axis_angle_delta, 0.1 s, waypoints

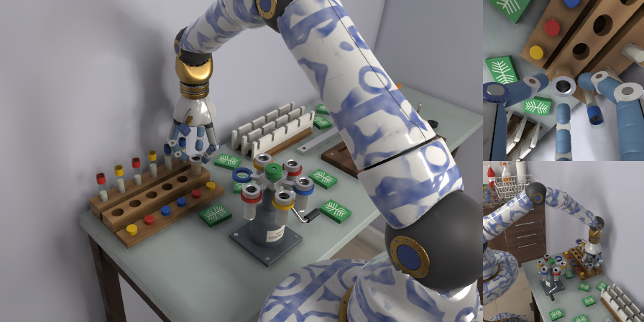R 610 -115 92, 0 -1 -100, 99 10 0, 40, tips 0 -28 147, 24 14 147, -24 14 146. Base. Camera -12 408 653, 55 -60 -58, -71 -70 5

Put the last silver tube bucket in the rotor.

position: 0.0 0.0 -1.3; rotation: 0.98 -0.21 0.05 0.2; gripper: 4.1; thumb: 0.0 0.0 0.0; index: 0.1 0.1 0.0; middle: 0.0 0.0 0.1
base: 0.1 0.1 0.0
